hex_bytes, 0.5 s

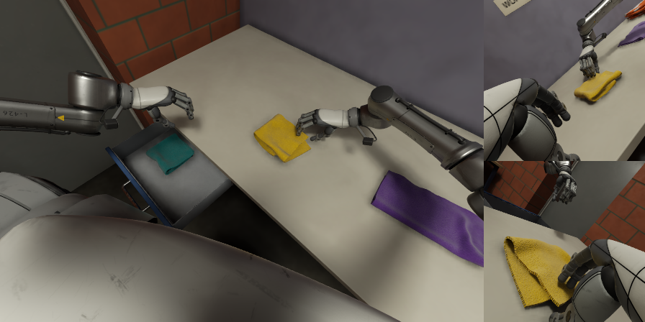R 240 583 475, -38 92 12, -88 -40 24, 44, tips 14 21 134, 25 81 135, 6 81 135, -12 82 131. L -193 469 443, 31 94 14, -86 34 -38, 49, tips 13 -18 134, 25 -83 135, 7 -83 135, -12 -83 131. Base. Head 22 58. Camera 1431, 0 85 53, 100 0 0

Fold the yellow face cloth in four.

8008BD8458008008008E08077F47FD8008008008008008008008008008027F98047F580881E86F800800800800800800800800800800800800800800800800800
